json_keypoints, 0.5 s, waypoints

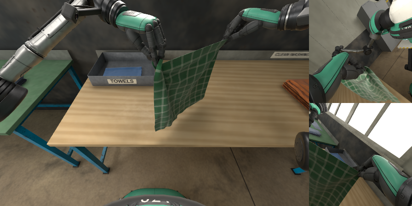R 564 -260 398, 33 38 -86, 68 54 50, 0, tips 12 48 124, 23 50 126, 1 51 126, -13 47 121, -28 49 110. L 415 -2 400, -21 -42 -88, 41 78 -47, 0, tips 14 -49 123, 22 -52 126, 6 -50 125, -13 -47 122, -27 -49 109. Base. Head 0 45. Camera 106 0 569, 67 0 -74, 0 -100 0
{"right": {"points": [524.1, -305.3, 501.5, 556.9, -265.2, 392.7, 570.5, -254.5, 402.7], "thumb": [12.4, 47.6, 124.1], "index": [22.7, 50.5, 125.8], "middle": [1.2, 50.8, 126.5], "ring": [-12.6, 47.0, 121.4], "little": [-27.9, 49.3, 109.6]}, "left": {"points": [440.4, 48.8, 506.0, 418.9, 6.2, 395.5, 410.6, -9.4, 404.9], "thumb": [14.2, -48.7, 123.1], "index": [22.5, -51.8, 126.2], "middle": [6.0, -49.5, 125.2], "ring": [-12.7, -46.9, 121.8], "little": [-27.2, -48.6, 108.8]}, "base": [0.0, 0.0, 0.000], "head": [0.001, 0.781]}

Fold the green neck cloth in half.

{"right": {"points": [527.9, -303.7, 466.0, 560.4, -262.8, 357.5, 574.4, -251.9, 367.7], "thumb": [20.6, 85.2, 103.0], "index": [17.8, 26.7, 113.6], "middle": [4.5, 37.7, 118.7], "ring": [-12.5, 46.6, 121.2], "little": [-27.8, 50.1, 109.6]}, "left": {"points": [448.4, 52.9, 475.0, 427.2, 10.2, 364.5, 419.0, -5.5, 373.9], "thumb": [20.3, -81.7, 103.0], "index": [18.5, -28.4, 115.1], "middle": [5.1, -39.5, 119.8], "ring": [-12.6, -46.4, 121.8], "little": [-27.9, -49.5, 109.7]}, "base": [0.0, -0.3, 0.000]}
